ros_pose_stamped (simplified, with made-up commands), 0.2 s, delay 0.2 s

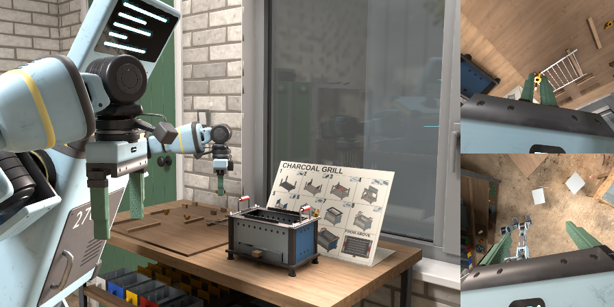R 330 -340 305, 1 0 -100, 0 -100 0, 110. L 262 619 162, -1 -1 -100, -15 99 0, 13. Base. Camera 631 -975 482, -20 97 -11, 98 21 0
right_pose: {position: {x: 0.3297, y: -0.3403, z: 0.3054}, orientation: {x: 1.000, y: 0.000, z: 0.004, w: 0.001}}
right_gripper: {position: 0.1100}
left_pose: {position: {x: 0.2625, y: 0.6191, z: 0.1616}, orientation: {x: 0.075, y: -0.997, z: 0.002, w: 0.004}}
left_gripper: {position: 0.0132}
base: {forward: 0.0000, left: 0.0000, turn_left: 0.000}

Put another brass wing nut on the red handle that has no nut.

right_pose: {position: {x: 0.3297, y: -0.3404, z: 0.3051}, orientation: {x: 1.000, y: 0.000, z: 0.004, w: 0.001}}
left_pose: {position: {x: 0.3366, y: 0.5599, z: 0.1918}, orientation: {x: 0.176, y: -0.984, z: 0.004, w: 0.004}}
left_gripper: {position: 0.0000}
base: {forward: 0.0001, left: 0.0001, turn_left: 0.000}
